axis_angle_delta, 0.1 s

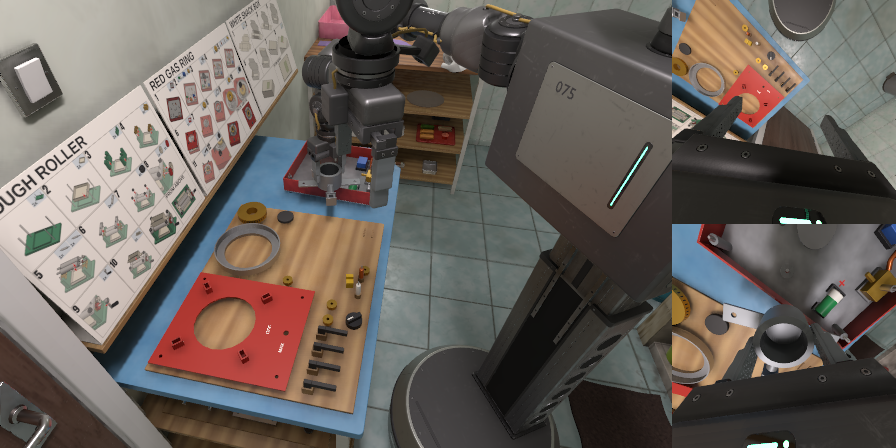R 337 -532 123, 0 0 -100, -97 -25 0, 72. L 455 -48 487, 0 0 -100, 0 100 0, 110. Base. Camera 621 331 779, -24 -69 -69, -94 33 0

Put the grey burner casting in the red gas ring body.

right position: -1.3 -3.8 0.1; rotation: 0.00 0.00 1.00 22.5; gripper: 6.2
left position: 0.0 0.1 0.0
base: 0.0 0.0 0.0
